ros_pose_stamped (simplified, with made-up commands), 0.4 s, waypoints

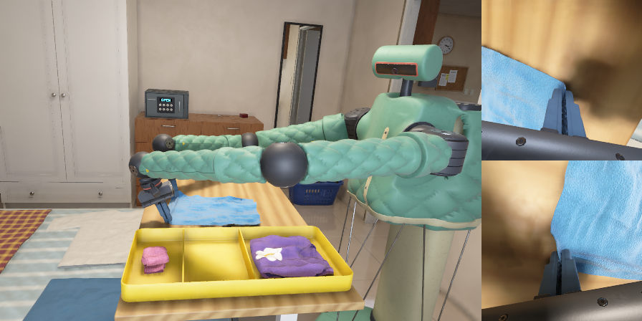R 890 -172 21, -25 20 -95, -36 89 28, 3. L 911 40 19, -39 1 -92, 92 -2 -39, 3. Base. Camera 862 1107 546, -17 -95 -28, -98 16 7
right_pose: {position: {x: 0.8900, y: -0.1724, z: 0.0210}, orientation: {x: 0.199, y: -0.967, z: -0.123, w: 0.104}}
right_gripper: {position: 0.0027}
left_pose: {position: {x: 0.9112, y: 0.0405, z: 0.0192}, orientation: {x: -0.699, y: -0.687, z: 0.140, w: 0.142}}
left_gripper: {position: 0.0031}
base: {forward: 0.0000, left: 0.0000, turn_left: 0.000}

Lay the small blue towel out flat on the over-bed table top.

right_pose: {position: {x: 0.8909, y: -0.1728, z: 0.0166}, orientation: {x: 0.176, y: -0.974, z: -0.108, w: 0.093}}
right_gripper: {position: 0.0038}
left_pose: {position: {x: 0.9117, y: 0.0419, z: 0.0181}, orientation: {x: -0.700, y: -0.688, z: 0.132, w: 0.137}}
left_gripper: {position: 0.0040}
base: {forward: 0.0000, left: 0.0002, turn_left: 0.000}
